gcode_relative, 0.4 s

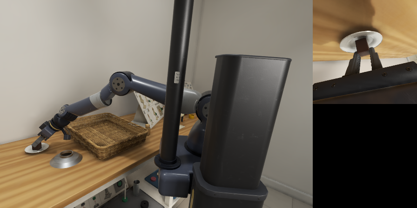R 180 788 821, -12 69 -71, -99 -17 0, 24. Base. Camera -557 197 1252, 97 2 -24, 4 -100 8

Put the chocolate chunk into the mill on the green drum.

G91 G1 X7.3 Y-9.7 Z28.5 A-1.7 B1.3 C-2.4 S0.0
